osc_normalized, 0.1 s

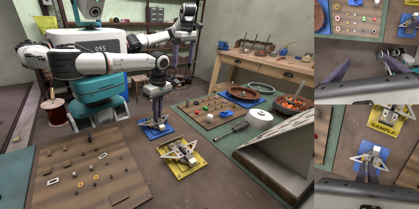R 429 102 43, 0 0 -100, -3 -100 0, 10. L 315 401 219, 0 0 -100, 0 -100 0, 128. Base. Camera 832 -282 444, -62 59 -52, 68 74 2

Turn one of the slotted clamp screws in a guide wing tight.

[0.000, 0.004, 0.000, 0.004, -0.004, -0.207, 1.00, 0.000, 0.000, 0.000, 0.000, 0.000, 0.000, -1.00, 0.000, 0.000, 0.000]
